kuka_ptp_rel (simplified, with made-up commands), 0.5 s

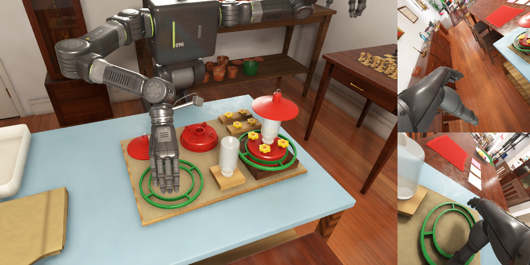R joints 94 48 -95 88 -126 66 -113, 624 -287 863, 1 0 -100, 96 -29 1, 96, tips 15 -29 114, 21 122 114, 4 123 115, -13 124 111, -29 119 90. L joints 103 71 -43 94 82 -109 18, 428 447 1177, 0 0 -100, -100 0 0, 96, tips 15 12 123, 21 -106 124, 4 -106 125, -13 -107 122, -28 -104 102. Torso joints 225. Base. Camera 1129 -451 1405, -71 35 -61, 43 90 1

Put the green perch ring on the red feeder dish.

R: PTP_REL {A1 -2.95, A2 -0.15, A3 -1.04, A4 -0.21, A5 -3.31, A6 -3.00, A7 2.72}
